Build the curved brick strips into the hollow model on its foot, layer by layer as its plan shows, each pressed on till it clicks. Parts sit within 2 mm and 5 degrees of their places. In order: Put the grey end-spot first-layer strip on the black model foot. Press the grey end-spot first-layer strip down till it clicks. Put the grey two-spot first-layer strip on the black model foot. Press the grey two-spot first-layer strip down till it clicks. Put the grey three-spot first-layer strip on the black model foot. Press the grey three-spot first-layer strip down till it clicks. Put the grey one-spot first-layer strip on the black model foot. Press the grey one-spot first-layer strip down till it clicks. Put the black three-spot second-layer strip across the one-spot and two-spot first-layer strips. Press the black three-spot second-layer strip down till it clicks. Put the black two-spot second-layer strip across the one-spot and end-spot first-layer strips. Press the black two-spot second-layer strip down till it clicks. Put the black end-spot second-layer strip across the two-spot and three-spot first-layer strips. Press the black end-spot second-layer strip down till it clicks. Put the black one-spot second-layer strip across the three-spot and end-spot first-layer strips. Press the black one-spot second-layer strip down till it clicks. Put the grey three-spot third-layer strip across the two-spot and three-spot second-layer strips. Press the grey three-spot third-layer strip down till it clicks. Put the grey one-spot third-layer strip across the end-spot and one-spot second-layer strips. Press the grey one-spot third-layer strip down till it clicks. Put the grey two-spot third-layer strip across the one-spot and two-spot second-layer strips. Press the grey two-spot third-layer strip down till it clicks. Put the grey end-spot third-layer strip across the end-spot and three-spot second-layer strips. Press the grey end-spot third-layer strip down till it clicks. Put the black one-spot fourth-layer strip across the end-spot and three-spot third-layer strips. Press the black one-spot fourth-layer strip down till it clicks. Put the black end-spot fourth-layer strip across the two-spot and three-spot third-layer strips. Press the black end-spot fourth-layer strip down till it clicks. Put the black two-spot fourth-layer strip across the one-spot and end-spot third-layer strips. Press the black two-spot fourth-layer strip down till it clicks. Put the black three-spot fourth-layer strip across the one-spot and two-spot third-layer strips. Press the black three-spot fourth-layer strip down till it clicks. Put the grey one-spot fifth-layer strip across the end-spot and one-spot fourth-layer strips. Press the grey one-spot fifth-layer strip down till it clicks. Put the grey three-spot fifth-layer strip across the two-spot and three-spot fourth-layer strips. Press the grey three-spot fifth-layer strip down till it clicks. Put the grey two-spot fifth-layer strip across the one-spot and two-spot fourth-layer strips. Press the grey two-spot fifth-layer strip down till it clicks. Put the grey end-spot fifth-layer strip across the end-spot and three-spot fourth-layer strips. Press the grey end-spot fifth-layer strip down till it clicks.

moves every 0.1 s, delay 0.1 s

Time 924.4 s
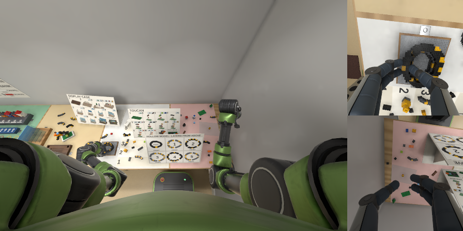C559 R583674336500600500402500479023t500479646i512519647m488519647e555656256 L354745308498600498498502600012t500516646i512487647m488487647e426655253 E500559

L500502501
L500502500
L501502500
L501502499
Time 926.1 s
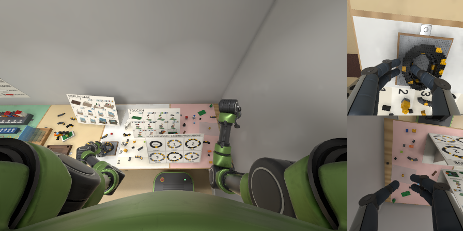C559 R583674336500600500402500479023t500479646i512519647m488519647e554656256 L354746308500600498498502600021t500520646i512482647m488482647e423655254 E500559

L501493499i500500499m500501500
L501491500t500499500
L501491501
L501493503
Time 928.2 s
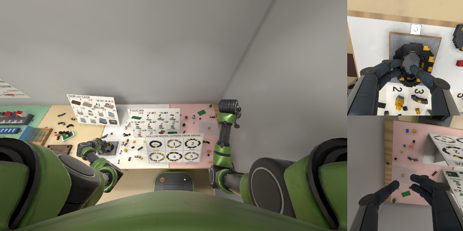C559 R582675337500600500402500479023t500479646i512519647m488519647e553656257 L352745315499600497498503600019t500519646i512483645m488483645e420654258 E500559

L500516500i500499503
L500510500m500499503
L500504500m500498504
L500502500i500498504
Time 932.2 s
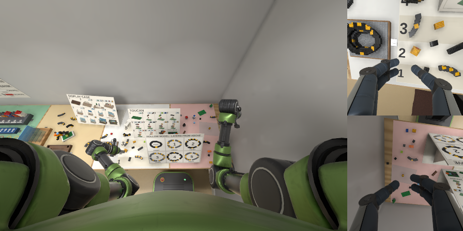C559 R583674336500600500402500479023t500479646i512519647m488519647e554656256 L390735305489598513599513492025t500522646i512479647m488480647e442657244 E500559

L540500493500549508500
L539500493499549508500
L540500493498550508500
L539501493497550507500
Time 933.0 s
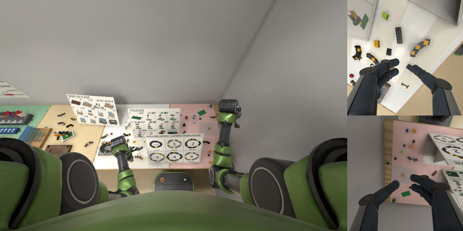C559 R583674336500600500402500479023t500479646i512519647m488519647e554656256 L415736301492598520531521408025t500522646i512479647m488480647e448656230 E500559

L518521498487539499500
L510520499488531498500
L504516499490523498500
L502511499493515498500
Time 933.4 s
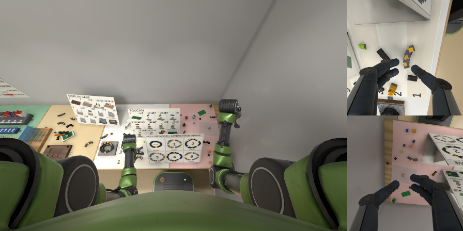C559 R583674336500600500402500479023t500479646i512519647m488519647e554656256 L423743300499600508485508401025t500522646i512479647m488480647e444656234 E500559

L500505499496508499500
L500502499
L500500499
hold
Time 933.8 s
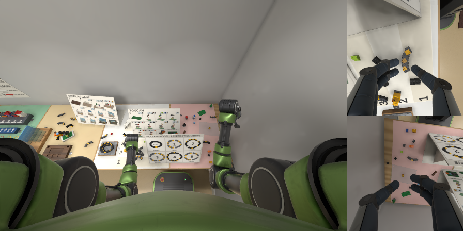C559 R583674336500600500402500479023t500479646i512519647m488519647e554656255 L423745300501600502472502404025t500522646i512479647m488480647e443657237 E500559

hold
L500507500
L500515500
L500520500
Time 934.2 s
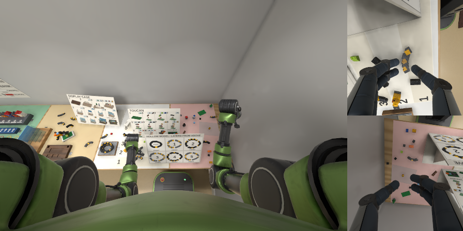C559 R583674336500600500402500479023t500479646i512519647m488519647e554656256 L424747300501600502472502404025t500522646i512479647m488480647e443657237 E500559

L500519500
L500516499
L500512499
L500507499
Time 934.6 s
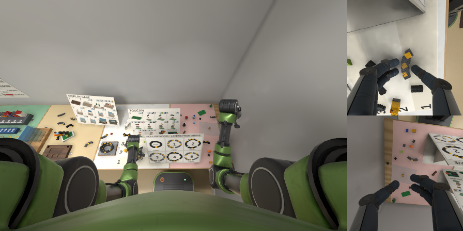C559 R583674336500600500402500479023t500479646i512519647m488519647e554656256 L424753300501600502472502404025t500522646i512479647m488480647e443657240 E500559

hold
hold
Lt500501500
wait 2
Lt500495500i500507499m500505500
hold
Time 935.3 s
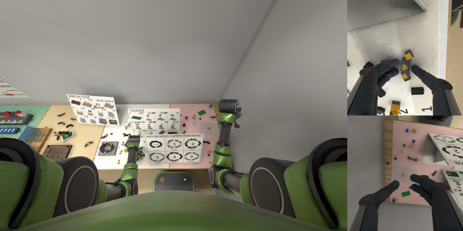C559 R583674336500600500402500479023t500479646i512519647m488519647e554656256 L424754300501600502472502404025t500522645i512479647m488480647e443657241 E500559

Lm500505500
Lt500494500i500505500m500505500
Lt500494500i500505500m500505500
Lt500499500i500499500m500505500
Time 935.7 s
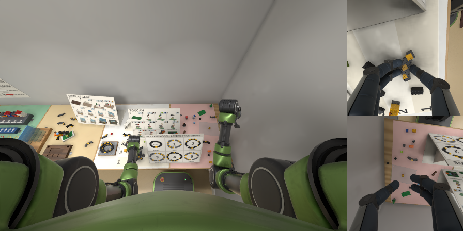C559 R583674336500600500402500479023t500479646i512519647m488519647e554656256 L424754300501600502472502404015t500518646i512486647m488486647e443657241 E500559

L500501501501501500500t500497499i500502499m500501499
Lt500494498i500504499m500503499
L500501500t500493498i500505499
Lt500493498m500503499
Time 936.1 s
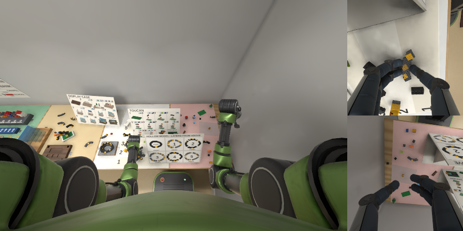C559 R583674336500600500402500479023t500479646i512519647m488519647e554656256 L423754300501600502472502404014t500518646i512486647m488487647e442657241 E500559

L500502499i500505498
L500504500
L500505500
L500505500
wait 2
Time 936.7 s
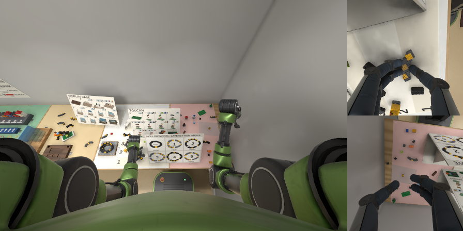C559 R583675337500600500402500479023t500479646i512519647m488519647e554656256 L423754300500600502471502404013t500517646i512486647m488487647e442657242 E500559

L500493500502500500500
L499480500503500500500
L495461501504502501500
L487448504504504502500t500496499i500504499m500502499
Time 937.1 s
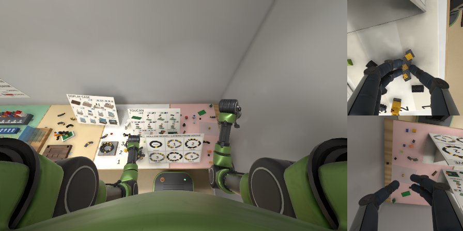C559 R583674336500600500402500479023t500479646i512519647m488519647e554656255 L423751300500600503471503404013t500517646i512486647m488487647e443657240 E500559

L469452511503506502500
L450464519501508502500t500495498i500505498m500503499
L434480526499509501500
L426491530498510501500
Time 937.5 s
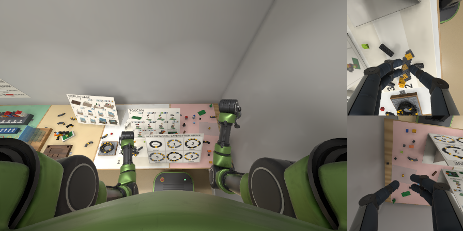C559 R583674336500600500402500479023t500479646i512519647m488519647e554656256 L413737305499600507465506407013t500517646i512486647m488487647e444657237 E500559

L423497531498510500500
L423499531498510500500
L423499530498511500500
L425499529498511500500
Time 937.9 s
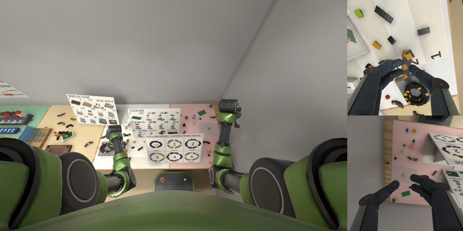C559 R583674336500600500402500479023t500479646i512519647m488519647e554656255 L389736315501600504454504411013t500517646i512486647m488487647e438657252 E500559

L432502526498510500500
L443506522499508500500
L459511515499506500500
L475514509
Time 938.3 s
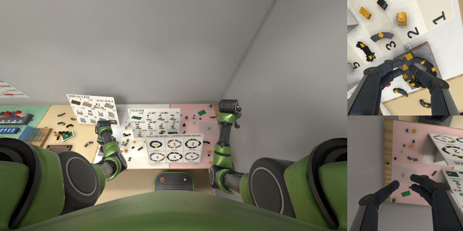C559 R583674336500600500402500479023t500479646i512519647m488519647e554656255 L367737323502600502445503417013t500517646i512486647m488487647e425652269 E500559

L488511504500502501500
hold
Lt500496499
Lm500502499
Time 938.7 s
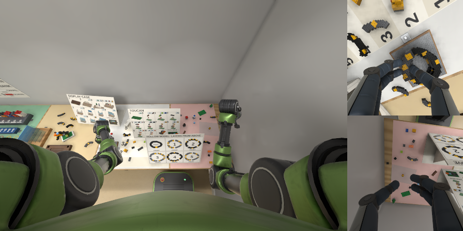C559 R583674336500600500402500479023t500479646i512519647m488519647e555656255 L363741325502600502443502418013t500517646i512486647m488487647e419648275 E500559

hold
Li500504499
L500501499
L500503499
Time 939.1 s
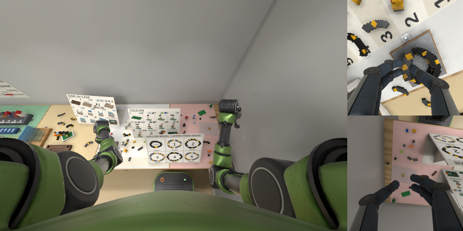C559 R583674336500600500402500479023t500479646i512519647m488519647e554656255 L363741325501600502443502418013t500517646i512486647m488487646e419648275 E500559

L500505499
L500506499
L500506499
L500505499
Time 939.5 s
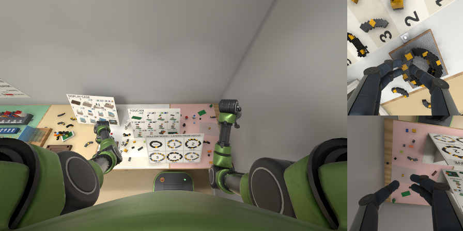C559 R583674336500600500402500479023t500479646i512519647m488519647e554656255 L362742325501600502443502418013t500517646i512486647m488487646e418648276 E500559

L501503499
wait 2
Lt500497499i500504499
Lt500499500i500501500m500501500
Lt500501500i500499500m500499500
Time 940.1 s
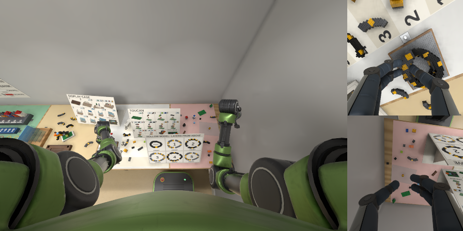C559 R583674336500600500402500479023t500479646i512519647m488519647e554656255 L362744325501600502443502418015t500518646i512485647m488487646e418648277 E500559

Lt500502500i500498500m500497500
Lt500503500i500496500m500496500
Lt500503500i500496500m500496500
Li500496500m500496500
Lt500501500i500498500
Lt500500499
L500497499
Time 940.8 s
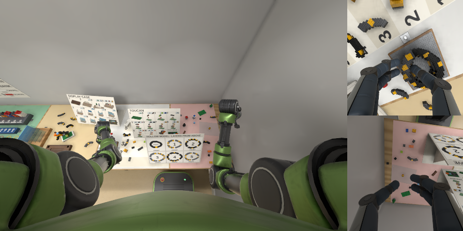C559 R583674336500600500402500479023t500479646i512519647m488519647e554656255 L363744325501600502443502418023t500521646i512481647m488482646e418648277 E500559

L500495499
L500492499
L500491498
L500492496
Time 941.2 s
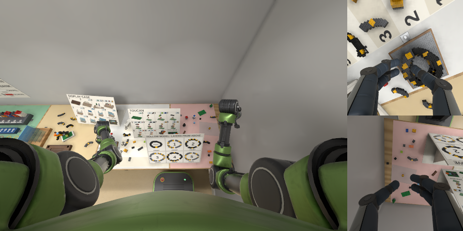C559 R583674336500600500402500479023t500479646i512519647m488519647e554656255 L362742325501600502443502418023t500521645i512481647m488481646e418648276 E500559

L499494495
hold
L499498497
hold
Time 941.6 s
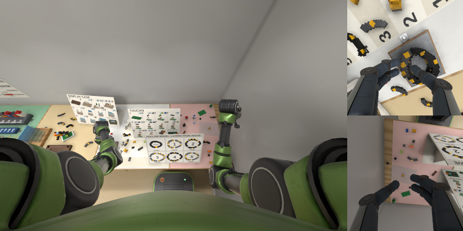C559 R583674336500600500402500479023t500479646i512519647m488519647e554656255 L362741324501600502443502418023t500521645i512481647m488481646e419649275 E500559

hold
hold
L497499493
L494499488
L493500486
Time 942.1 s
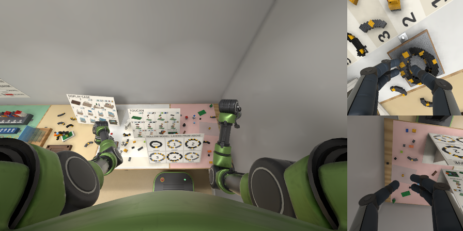C559 R583674336500600500402500479023t500479646i512519647m488519647e554656255 L361741323501600502443502418023t500521645i512481647m488481646e419649274 E500559

L494501489
L496503493
L498506497
L500508499
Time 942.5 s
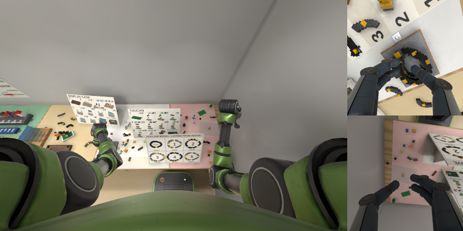C559 R583674336500600500402500479023t500479646i512519647m488519647e554656255 L359741320501600502443502418023t500521645i512481647m488481646e419650273 E500559

L501512499
L501514498
L500516498i500499501
Lm500497502
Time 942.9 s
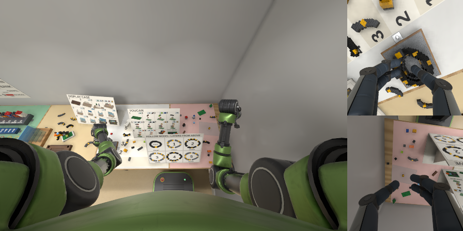C559 R582675336500600500402500479023t500479646i512519647m488519647e553656256 L358742321501600503443503418021t500521645i512483645m488483645e416649274 E500559

Li500497503m500496503
L499508497m500495504
L499502497i500496504m500494504
L499498497i500495504m500494504
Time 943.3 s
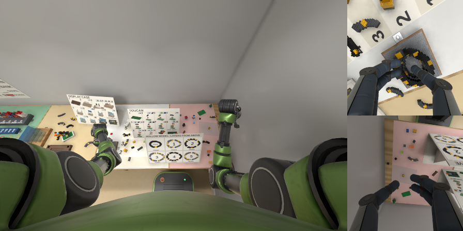C559 R582675337500600500402500479023t500479646i512519647m488519647e553656256 L358742322502600503443504418020t500521645i512483645m488484645e416649275 E500559

L501495500m500494504
L505495507m500494503
L509495513i500497502
L509496512i500501499m500496501
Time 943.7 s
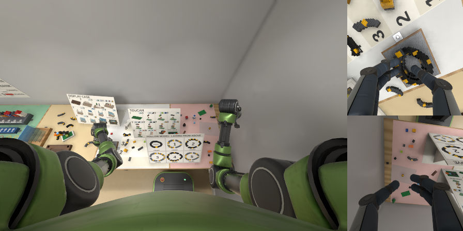C559 R583674336500600500402500479023t500479646i512519647m488519647e555656256 L360741321502600502443503418024t500521645i512479648m488481648e419649273 E500559

Lm500497500
Lm500502498
Li500501499m500504498
hold
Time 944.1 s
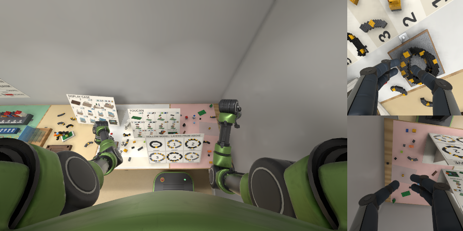C559 R583674336500600500402500479023t500479646i512519647m488519647e554656255 L362740324501600502443502418024t500521645i512480647m488479648e419649274 E500559

hold
L498493499500495500500t500503501i500497500m500497500
L495486500501488501500t500503500
L490481501501477501500
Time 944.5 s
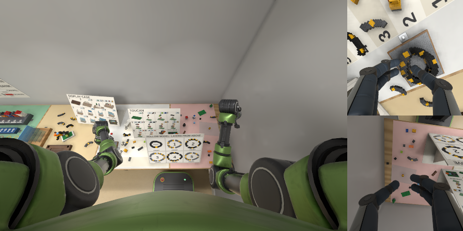C559 R583674336500600500402500479023t500479646i512519647m488519647e555656255 L361740324501600502445502417025t500522646i512480647m488479647e419649275 E500559

L487481501502467501500t500501500
L483481501502458500500
L481481500502452500500
L479481500502450500500
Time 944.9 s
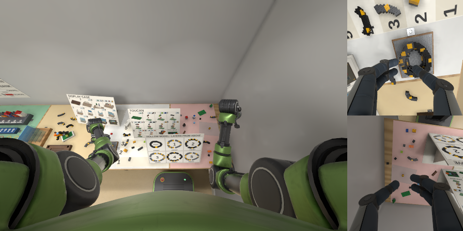C559 R583674336500600500402500479023t500479646i512519647m488519647e554656255 L357734325499600504479504402029t500524646i512478647m488477647e414646277 E500559

L478481500502449499500
L478481501502449499500
L478481501503449499500
L478481501503449499500
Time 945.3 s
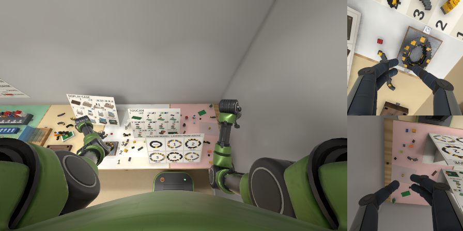C559 R583674336500600500402500479023t500479646i512519647m488519647e555656255 L350728325496600506536507407029t500524646i512478647m488477647e404640282 E500559

L478482500504449499500
L477481500503449498500
L478482500503449497500
L478481501503450497500
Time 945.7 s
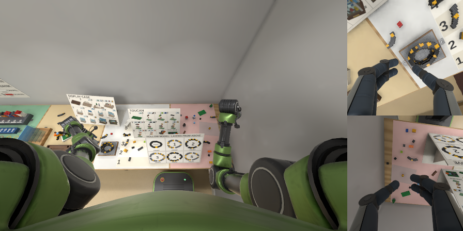C559 R583674336500600500402500479023t500479646i512519647m488519647e555656255 L342722326494600506582509443029t500524646i512478647m488477647e395635282 E500559

L478482501503450497500
L478482501503449497500
L478482501503449497500
L478482501502449496500
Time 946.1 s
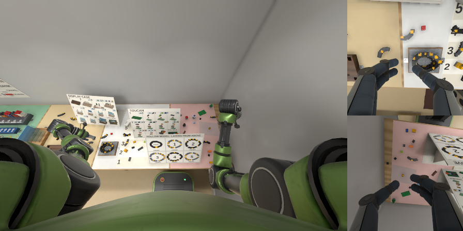C559 R583674336500600500402500479023t500479646i512519647m488519647e555656255 L334717327494600506600507497029t500524646i512478647m488477647e389632279 E500559

L478482500502449496500
L478482501502449496500
L478482501502449497500
L478482501501449497500
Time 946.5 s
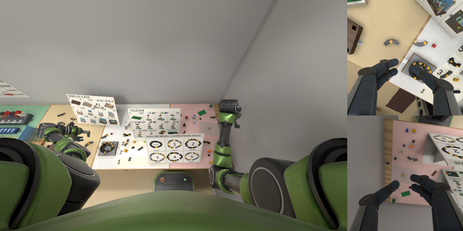C559 R583674336500600500402500479023t500479646i512519647m488519647e555656255 L327711328495600504585502552029t500524646i512478647m488477647e387632275 E500559

L478482500501449497500
L478482501501449497500
L478482501501449497500
L479482501501449498500
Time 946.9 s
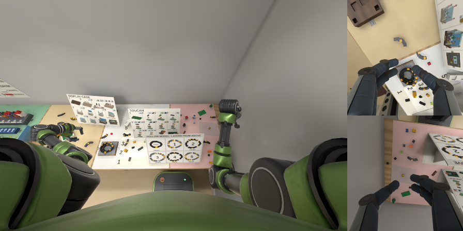C559 R583674336500600500402500479023t500479646i512519647m488519647e555656255 L319706328497600502542499591029t500524646i512478647m488477647e389635272 E500559

L478482501500449498500
L479482501500449498500
L479482502500450498500
L481483502500455499500
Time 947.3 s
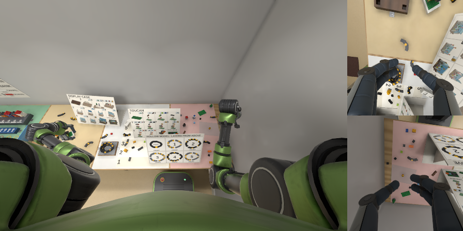C559 R583674336500600500402500479023t500479646i512519647m488519647e555656255 L312700329499600501486499599029t500524646i512478647m488477647e391637271 E500559

L483485501499461500500
L487489501499470500500
L492492500499478500500
L496495500500487500500
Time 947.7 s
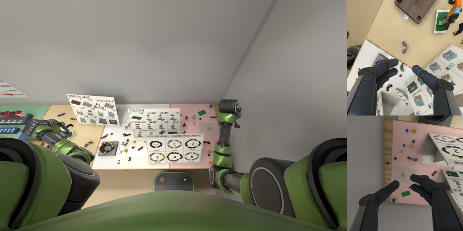C559 R583674336500600500402500479023t500479646i512519647m488519647e555656255 L306696329500600500446500584029t500524646i512478647m488477647e391637272 E500559

hold
hold
hold
hold
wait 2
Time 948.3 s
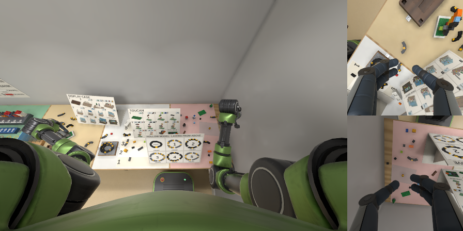C559 R583674336500600500402500479023t500479646i512519647m488519647e555656255 L305695329500600500439500579029t500524646i512478647m488477647e391636273 E500559

L502498498
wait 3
R501500499
R501503499e500503501 L502502499e500503501
R501508499e500508501 L502507499e500508501
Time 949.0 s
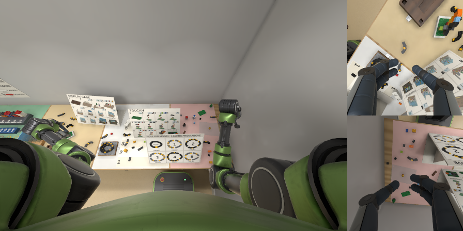C559 R583674336500600500402500479023t500479646i512519647m488519647e555656255 L305695329500600500439500579029t500524646i512478647m488477647e391636273 E500559

R501516499e500516501 L502515499e500516501
R501523499e500522501 L501522499e500522501
R501530499e500526499 L501529499e500526501
R501532499e500528499 L501531499e499527501
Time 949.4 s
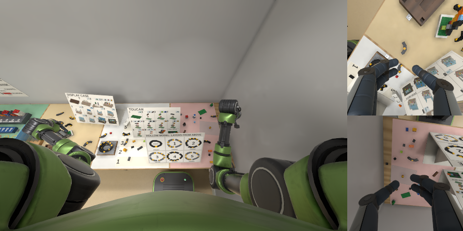C559 R583675336500600500402500479023t500479646i512519647m488519647e555655255 L305696329500600500439500579029t500524646i512478647m488477647e391635273 E500559

R501532499e500528499 L501531499e499527501
R501530499e500528500 L501528499e500527501
R501528499e500528500 L501527499e500527501
R501528499e500528501 L501526499e500527501
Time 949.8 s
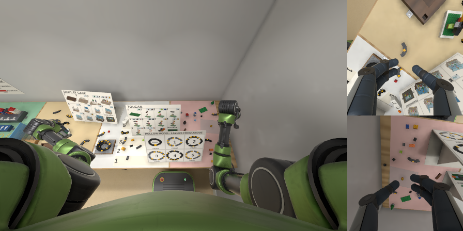C559 R583676336500600500402500479023t500479646i512519647m488519647e555655255 L305697329500600500439500579029t500524646i512478647m488477647e391635273 E500559

R501526499e500528501 L501525499e500527501
R501526499e500528501 L501525499e500527501
R501526499e500527501 L501525499e500527501
R501526499e500527501 L501526499e500527501
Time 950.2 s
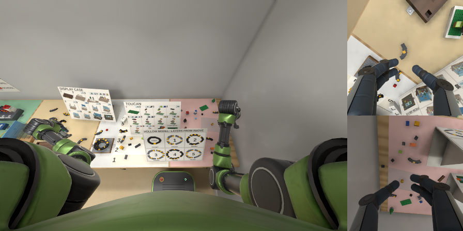C559 R583676336500600500402500479023t500479646i512519647m488519647e555655255 L305697329500600500439500579029t500524646i512478647m488477647e391635273 E500559

R501527499e500527501 L501527499e500527501
R502528499e500527501 L501527499e500527501
R502527499e500527501 L501526499e500527501
R501527499e500527501 L501525499e500527501
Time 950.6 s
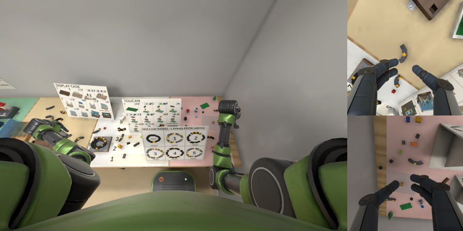C559 R583676336500600500402500479023t500479646i512519647m488519647e555655255 L305697329500600500439500579029t500524646i512478647m488477647e391635273 E500559

R501525499e500527501 L501524499e500527501
R501522499e500527503 L501521499e500527500
R501516499e500523504 L501515499e500523500
L501508499
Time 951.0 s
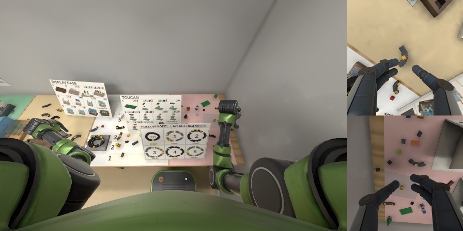C559 R583675336500600500402500479023t500479646i512519647m488519647e555655255 L305696329500600500439500579029t500524646i512478647m488477647e391635273 E500559

hold
hold
R501501498
hold
